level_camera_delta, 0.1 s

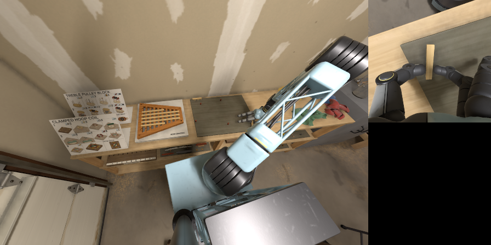R 590 900 575, -11 99 2, -97 -11 20, 16, tips 0 -21 158, 30 123 159, 0 19 160, -30 123 158. Base. Head -16 57. Camera 930, 0 84 54, 100 0 0

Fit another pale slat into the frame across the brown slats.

R500500500500500500496t500504500i500502498m500496500r500502499
